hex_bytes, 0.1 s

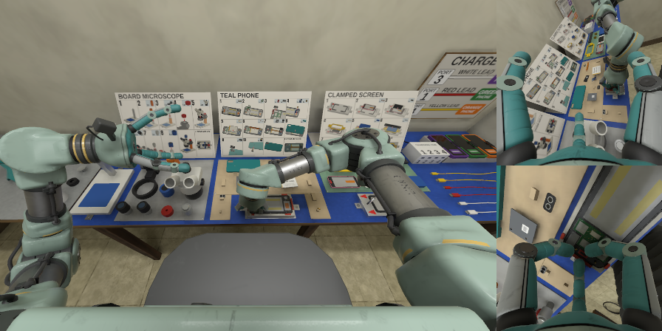R 13 568 309, 0 96 29, 1 29 -96, 18, tips 0 -17 132, 15 9 132, -15 8 132. L -168 268 301, 90 26 36, 38 -3 -92, 142, tips 0 82 147, 71 -41 147, -71 -41 147. Base. Head 0 49. Camera 600, 0 75 66, 100 0 0

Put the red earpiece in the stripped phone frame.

8007FD7DE800800800DD6800800800800800800800800800800800800800800800000800800800800800800800800800800800800800800
